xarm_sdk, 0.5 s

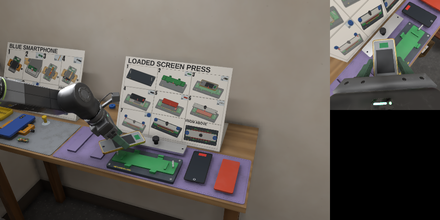R 523 -122 80, 45 -27 -85, -52 -85 0, 71. Base. Camera -33 -709 677, 69 50 -52, 57 -82 -3
arm.set_servo_cartesian([523.0, -122.1, 80.4, -179.9, -31.8, -31.3])
arm.set_gripper_position(545)
base.move(0.0, 0.0, 0.0)

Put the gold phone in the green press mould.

arm.set_servo_cartesian([525.8, -166.5, 79.7, -180.4, -31.8, -52.7])
arm.set_gripper_position(468)
base.move(0.0, 0.1, 0.0)
